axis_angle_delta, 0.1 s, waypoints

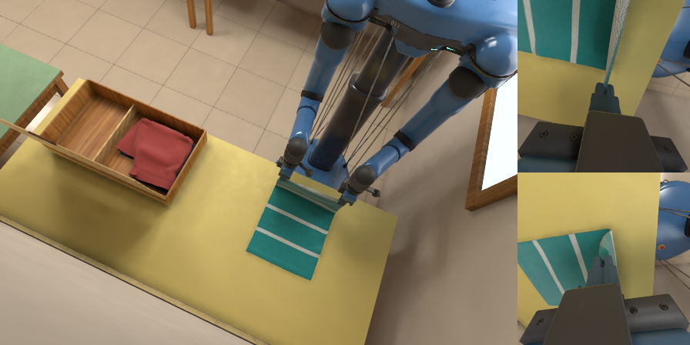R 398 -195 137, 14 -1 -99, -99 2 -14, 5. L 405 66 149, 14 0 -99, -99 3 -14, 3. Base. Camera 957 -205 1403, -39 -7 -92, -38 92 9

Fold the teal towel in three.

right position: 0.1 -0.1 -0.2; rotation: -0.73 -0.69 -0.02 0.3; gripper: 0.0
left position: 0.2 0.0 -0.2; rotation: 0.81 -0.58 -0.03 0.2; gripper: 0.0
base: 0.0 0.0 0.0
